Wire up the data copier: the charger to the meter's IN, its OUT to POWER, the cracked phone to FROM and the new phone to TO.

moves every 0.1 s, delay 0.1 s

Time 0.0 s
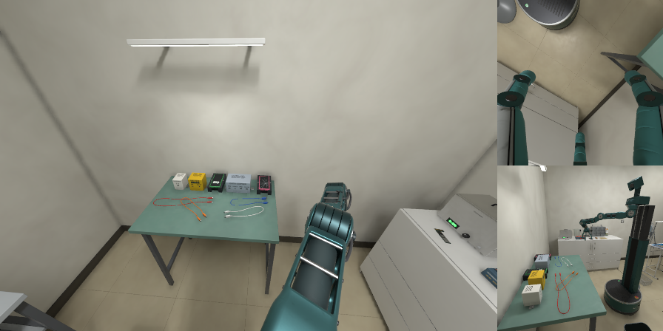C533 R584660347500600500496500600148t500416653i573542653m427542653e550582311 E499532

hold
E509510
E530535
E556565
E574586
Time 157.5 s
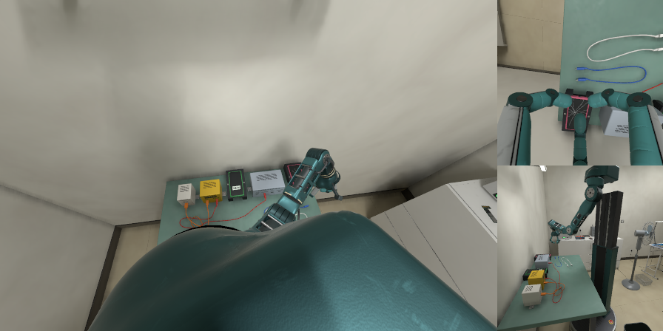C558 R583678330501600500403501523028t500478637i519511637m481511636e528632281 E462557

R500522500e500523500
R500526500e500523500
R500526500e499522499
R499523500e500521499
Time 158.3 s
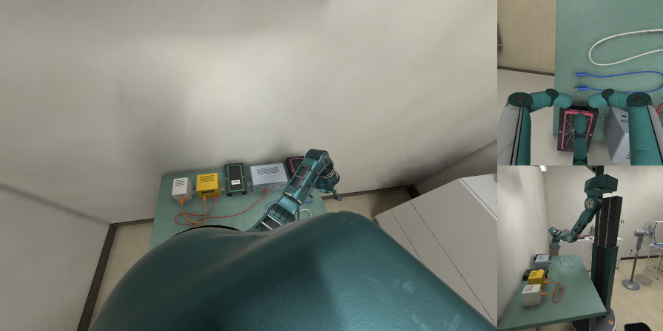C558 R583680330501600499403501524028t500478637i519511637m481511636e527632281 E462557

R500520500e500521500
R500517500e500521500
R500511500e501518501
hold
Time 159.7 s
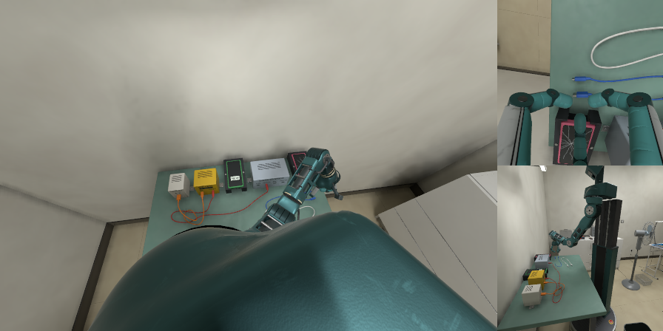C558 R583677330501600499402501522027t500478637i519511637m481511636e527632281 E462557

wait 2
Rt500497502i502501502m498501502
Rt500485511i513507511m487508511
Rt500465517i533519518m467519518
Rt500449514i546527514m454527514
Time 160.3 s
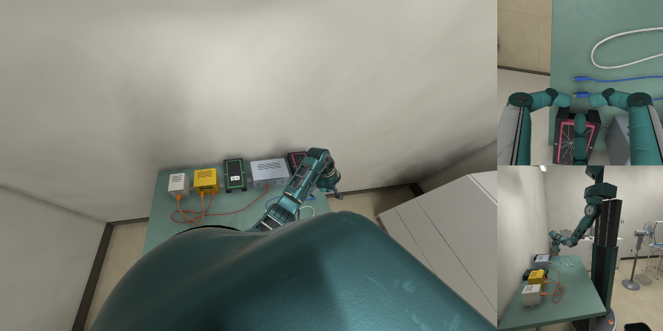C558 R583677330501600500402501522044t500470644i526515644m474515644e527632281 E462557

Rt500458505i541524504m459524504
Rt500473499
Rt500487497
Rt500494499m497502499
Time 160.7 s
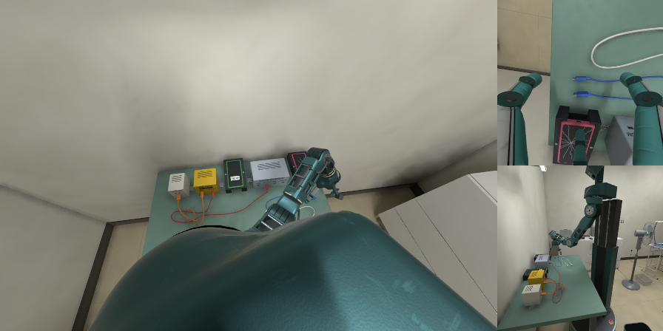C558 R583677330501600500402501522146t500420653i571541653m429541653e527632281 E462557

hold
Rt500499500
hold
Rt500508500i495497500m506497500
R499499499t500513500i490494500m510494500
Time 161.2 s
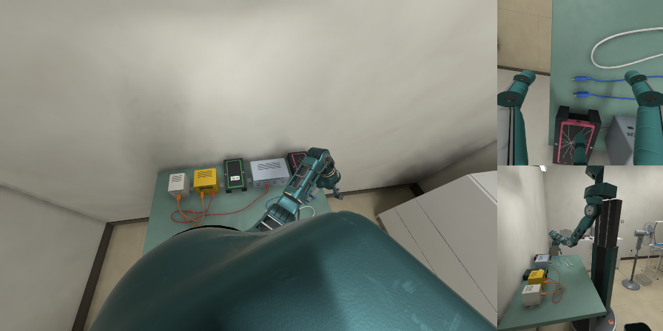C558 R583677330501600500402501522148t500416652i573542652m427542652e527632281 E462557

R499498499i490494500m510494500
R500497500t500508500i491495500m510494500
R500496500500499501500t500505500i490494500m510494500
R500496500t500505500i490494500m510494500
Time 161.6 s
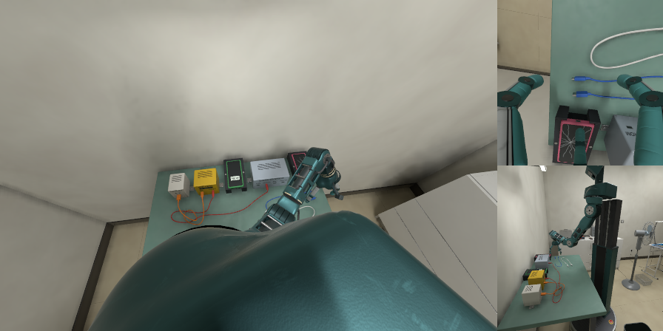C558 R583676330500600500402501522122t500430653i560535653m440535653e528632281 E462557

R500497500t500505500i490494500m510494500
R500498500t500507500i490494500m510494500
R500498500t500508500i490494500m510494500
R500499500t500508500i490494500m510494500
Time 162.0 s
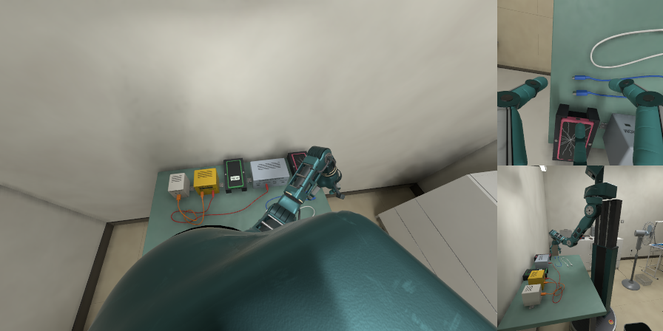C558 R583675330500600500402500521098t500437653i548528653m453527652e528631281 E462557

R500500500t500508500i490494500m510494500
R500502500t500509500i490494500m510494500
Rt500509500i489494500m510494500
R500503500t500510500i489494500m510494500
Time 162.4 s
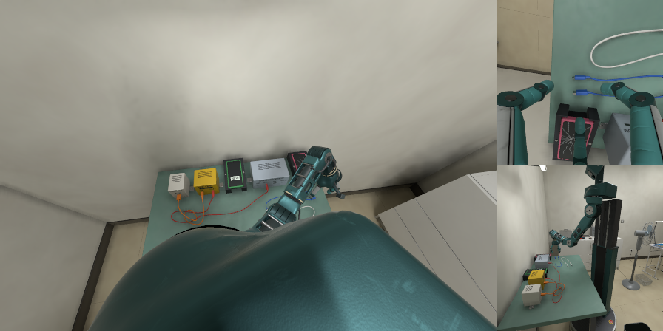C558 R583675330500600500402500521073t500448653i536521653m464521653e528631281 E462557

R499503500t500512500i489494500m511494500
R499503500t500512500i489494500m511494500
R500503500t500513500i495497500m506496500
R500503500t500513500i495497500m505497500
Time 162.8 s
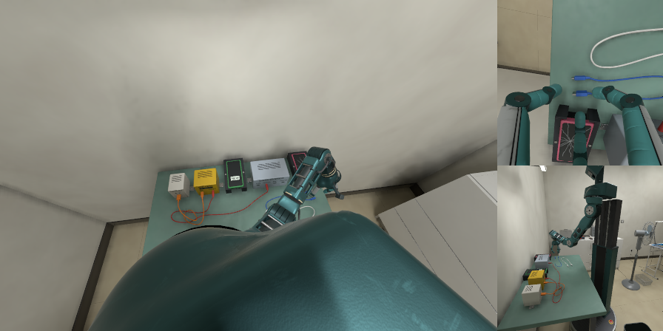C558 R583676330500600500402500521045t500462653i524514653m477514653e528632281 E462557

R500504499501499500500t500513500i497498500m503498500
R500504500t500503499i493496498m506496498
R500504500t500510495i484491492m516491492
R500504500t500503499i498499499m502499499
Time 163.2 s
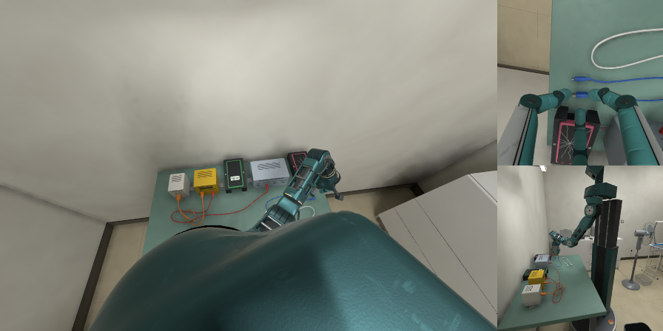C558 R583678330500600500402500520028t500474652i518510652m482510652e527632281 E462557

R500506500t500510497i492495496m507496496
R500507500t500513495i488493493m511493493
R500507500t500496502i506503503m494503503
R500508500t500493504i511506505m489506506
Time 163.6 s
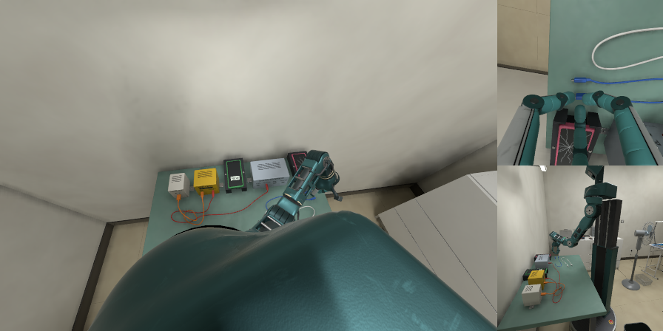C558 R583681330500600500402500520002t500487647i506504646m493504646e527632280 E462557

R500509500
R500509500
R500507499
R500505500
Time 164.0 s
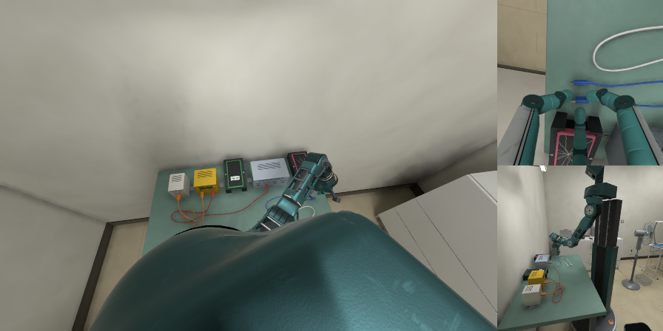C558 R583684330500600500402500520027t500478652i518511652m481511653e527633280 E462557

R500503500
hold
hold
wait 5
R500498498
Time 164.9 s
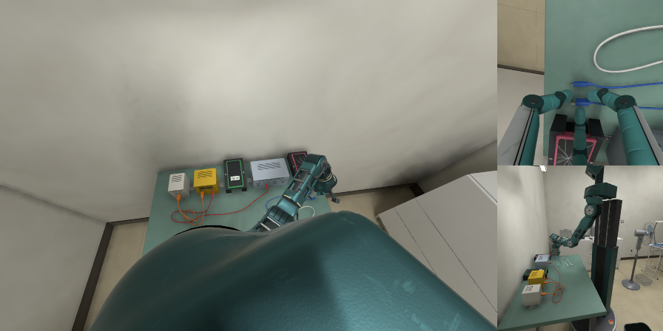C558 R583685330500600500402500520027t500478653i519511652m481511653e527633280 E462557

R501498495
R502502491
R503507490
R503512491
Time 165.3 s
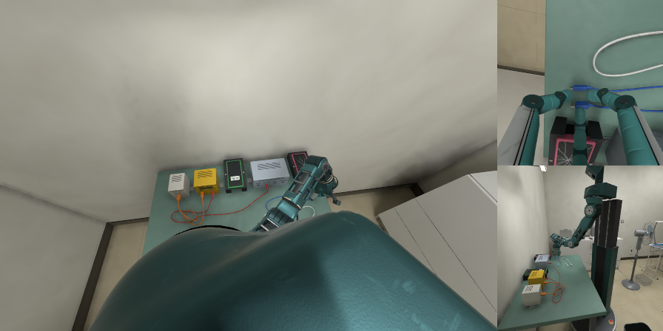C558 R584686327500600500402500520027t500478653i519511652m481511653e527634278 E462557

R502516493
R501515496
R500511499
R500506500
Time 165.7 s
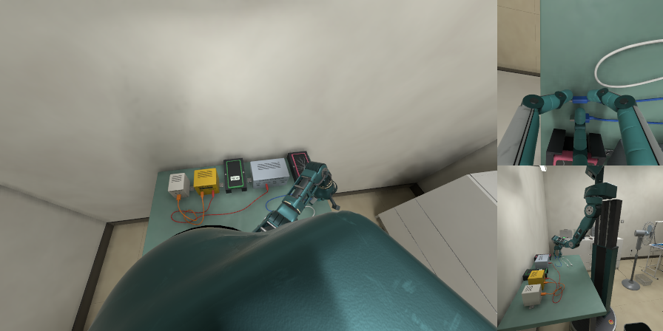C558 R584692325500600500402499520027t500478653i519511652m481511653e526635276 E462557

R500504500
hold
R499501500499500500500
Rt500503500i498499500m502499500
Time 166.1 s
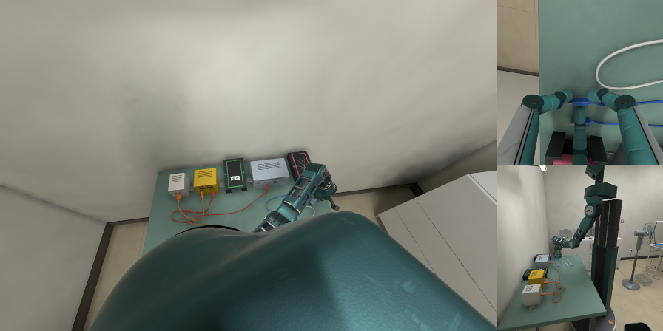C558 R584693325500600500402500520027t500478653i519511652m481511653e526635277 E462557

Rt500505500i496498500m504497500
R500502500t500505500
Rt500505500i496498500m504498500
Rt500505500i496498500m504498500
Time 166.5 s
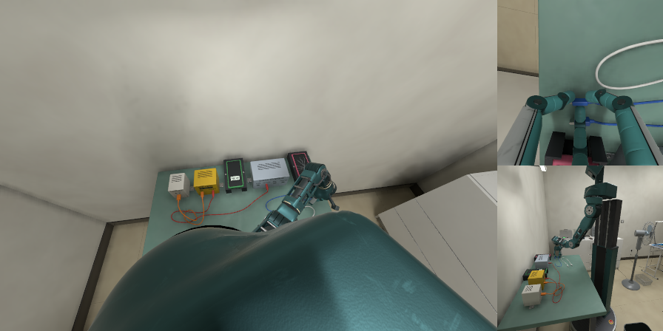C558 R584693325500600500402500520017t500483653i515509652m486508652e527635277 E462557

Rt500505500i496498500m504498500
Rt500505500i496498500m502499500
Rt500500499i496497500m499500500
Ri495497500
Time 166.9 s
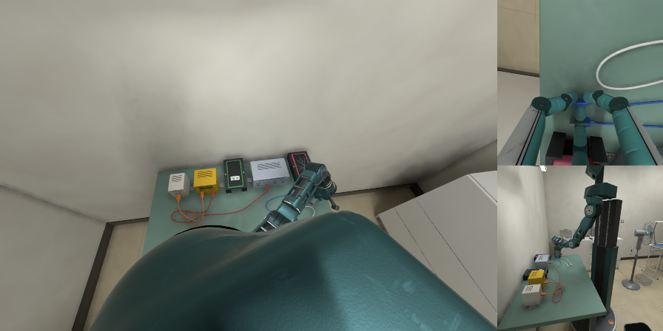C558 R585693325500600500402500520012t500487653i512507653m487508653e527635277 E462557

Ri495497500
Ri495497499
Rt500503499i496498497m505497497
Rt500506498i493496495m509495496
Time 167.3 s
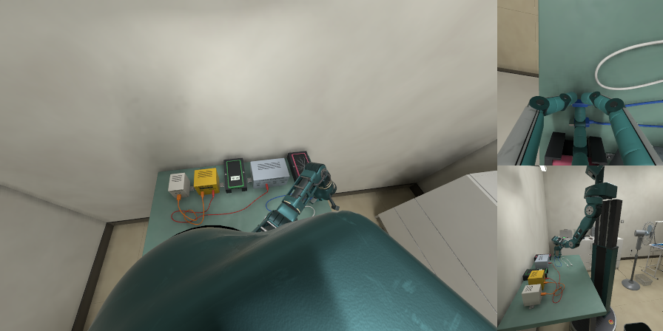C558 R584693325500600500402500520010t500486652i509505653m486508653e527635277 E462557

Ri493496495m510494495
hold
hold
hold
hold
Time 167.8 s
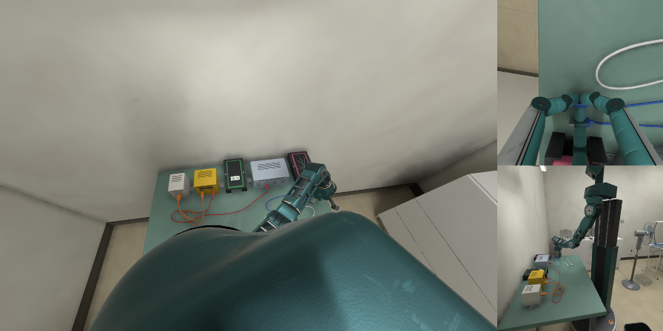C558 R584693325500600500402500520007t500489651i508505651m487508652e527635277 E462557

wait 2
R500500499
R500498499
R502496498500498500500
R505495497500494500500
R508495493500488500500
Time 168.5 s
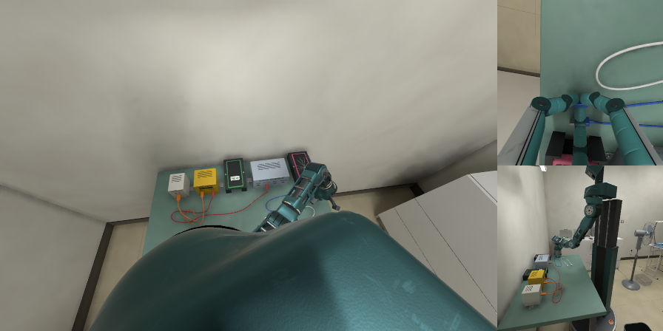C558 R585692324500600500401500517007t500489651i508505651m487508652e527635276 E462557

R512496490500483500500
R516498487500479500500
R517500486501476500500
R516501486501477500500
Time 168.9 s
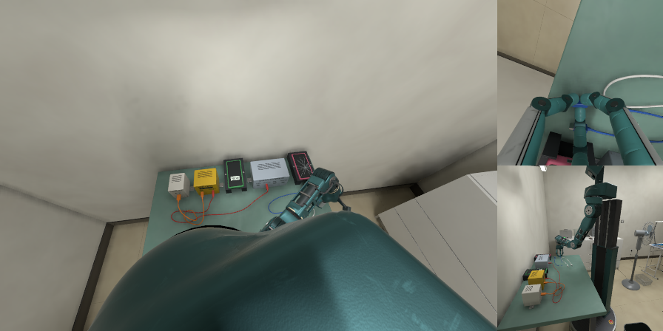C558 R591691319499600500401499487007t500489651i508505651m487508652e528637270 E462557

R515502488500480499500
R511503491500485499500
R506504494500490500500
R503504497
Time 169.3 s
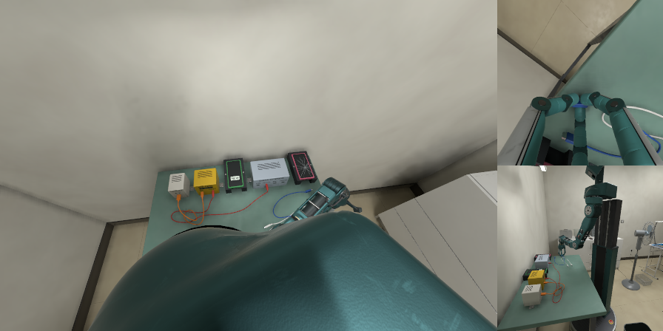C558 R596692315500600500406500465007t500489651i508505651m487508652e529638267 E462557

R501503499
R500502500
hold
hold
hold
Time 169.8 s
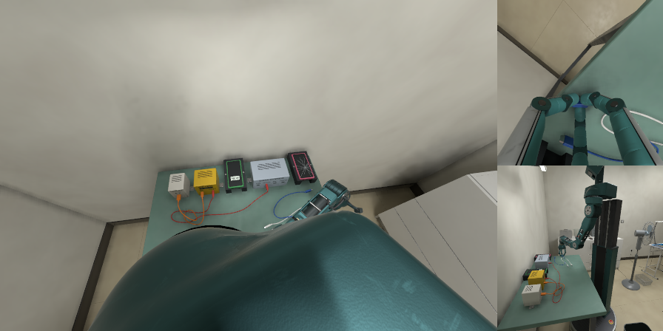C558 R596693315500600500407500464007t500489651i508505651m487508652e529638266 E462557

hold
Rt500502499i495497497m507496497
Rt500497500i502501499m502499498
Rt500491501i509505501m496502500
Rt500490501i511506501m494503500
Rt500490501i511506501m494504501
Rt500493501i507504501
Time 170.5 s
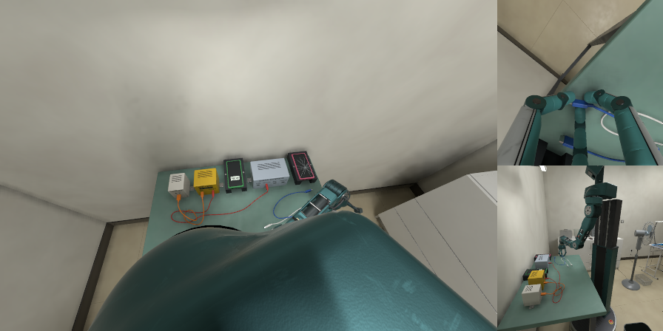C558 R596693315500600500407500464024t500479652i517510652m482510652e529638267 E462557

Rt500495501i505503501
Ri502501501
R500499501t500501500i497499499m503499499
R500497500t500506498i493496497m507496497
R500492500t500507497i491495496m508495496
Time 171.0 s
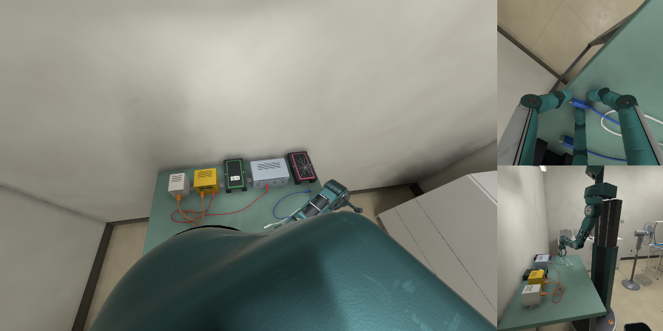C558 R596693315500600500407500464028t500476652i519511652m482511652e529638267 E462557

R500486500501501501500t500506498
R499482501503503502500t500498502i503502503m497502503
R498480501505507505500t500496502i504502503m496502503
R496481502509511509500t500501500i499499500m501499500
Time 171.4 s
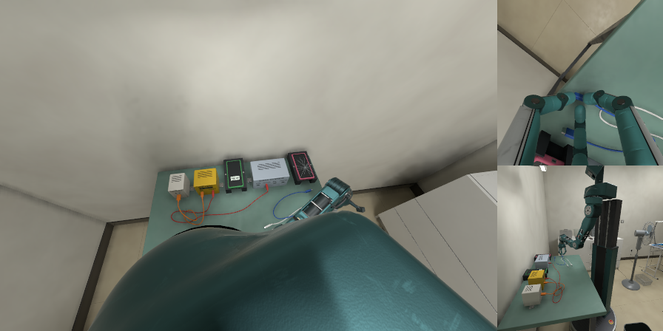C558 R596687316498600503406499467018t500481651i514508651m486508651e530637267 E462557

R494483503512516512500t500499500i501500500m499500500
R493484504515519514500t500503499i497498499m503498499
R493483505516521515500t500504499i495497498m505497498
R493482506516521516500
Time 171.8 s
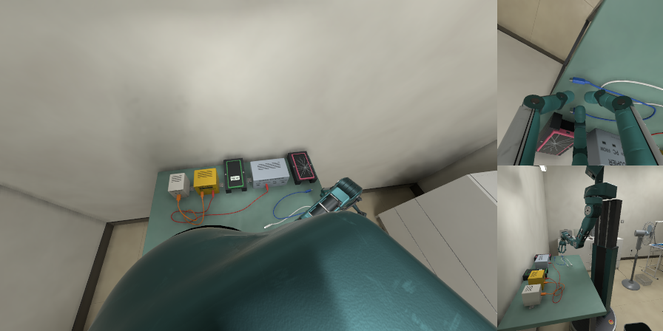C558 R593679317483596523402485489017t500481651i514508651m487508651e533637264 E462557

R494481507516521516500t500498502i504502502m496502502
R496480507516521516500
R496479508515521516500
R497477508515522516500t500499500m497502501
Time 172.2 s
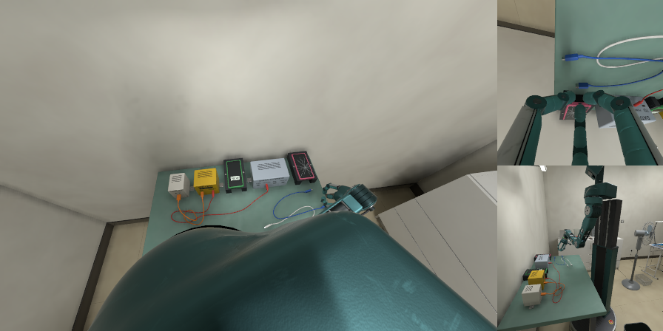C558 R590671321474582551408462513019t500481653i515509652m485508652e535637262 E462557

R498477508515522516500
R500477507515522515500
R501477507515521515500
R501477508515522516500
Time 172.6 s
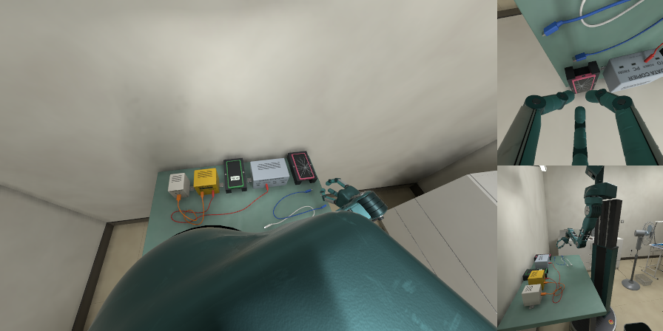C558 R590660325478563575426439529022t500481652i516509652m483510652e535638259 E462557

R502478509515522516500
R503480508515522516500
R503481508515522516500
R503483509515522516500
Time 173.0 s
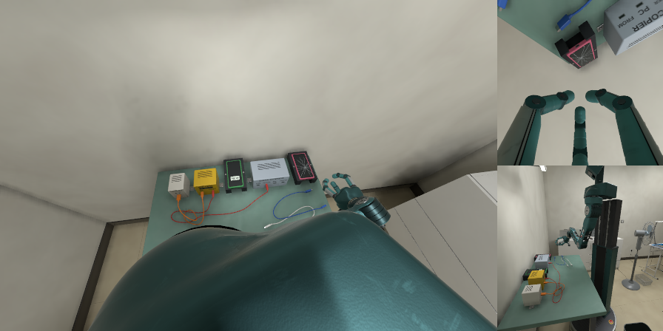C558 R591651329493541591454418533022t500481652i516510652m483510652e532640256 E462557

R504484509515522516500
R504487509515521516500
R504488509516521516500
R503490508516521516500
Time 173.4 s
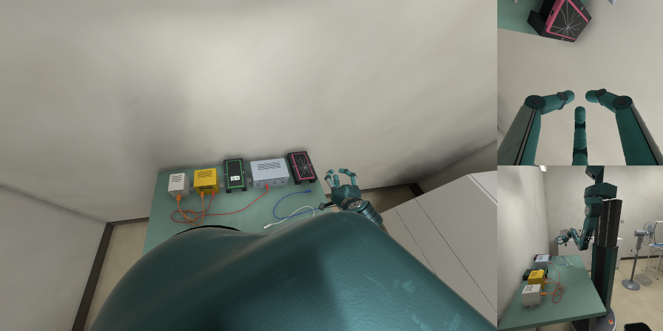C558 R593644333515522596484404524022t500481652i516510652m483510652e527642255 E462557

R502492507516521516500
R500494507517520516500
R499496506518520516500
R499497505518519516500
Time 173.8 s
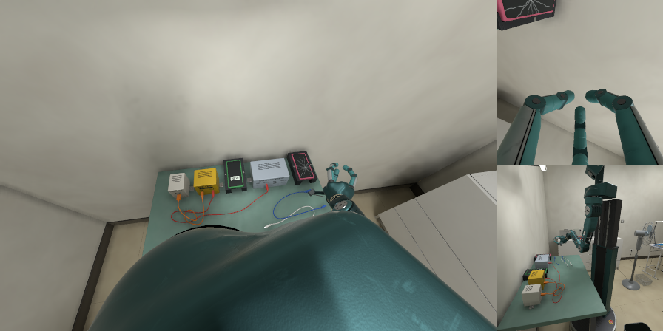C558 R595640336541505591511401501022t500481652i516510652m483510652e519645253 E462557

R498499504518518517500
R496501503519517517500
R494503502520517517500
R492504500520516518500
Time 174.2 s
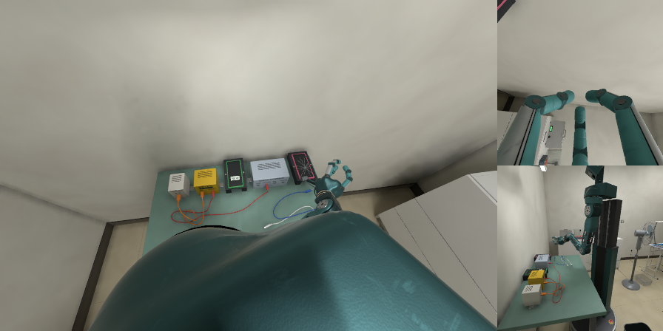C558 R594640337563496578531410470022t500481652i516510652m483510652e511647250 E462557

R491506499520515518500
R491508498520513518500
R490511497521512519500
R489512497521512519500
